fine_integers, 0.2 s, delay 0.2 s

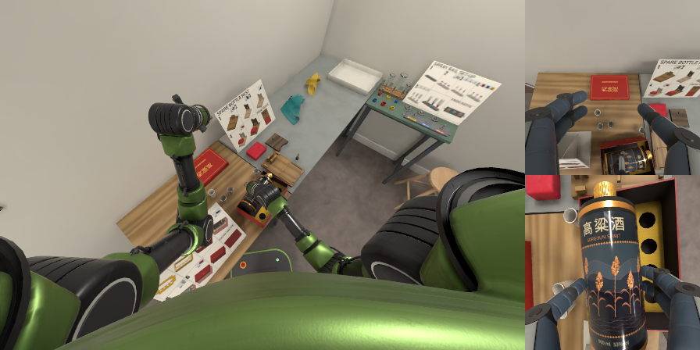R 454 -29 933, 28 -7 -96, -64 -76 -13, 74, tips 0 -45 145, 12 45 147, -12 47 147. L 576 178 1297, 45 35 -82, 61 -80 0, 70, tips 0 44 145, 12 -43 146, -12 -42 147. Base. Camera 98 -9 1783, 47 -6 -88, -13 -99 0
45362,-2859,93322,-28785,10836,-4420,7385,0,-4483,14501,1152,4510,14671,-1151,4715,14661,57639,17848,129661,-26798,-9026,-8371,6958,0,4398,14539,1151,-4296,14650,-1151,-4243,14673,0,0,0

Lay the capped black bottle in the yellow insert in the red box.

45296,-2823,91380,-28764,10816,-4458,606,0,-781,13747,1152,1141,14151,-1152,1110,14180,57596,17848,129685,-26799,-9027,-8374,7040,0,4404,14526,1151,-4306,14642,-1151,-4278,14675,2,-10,-5
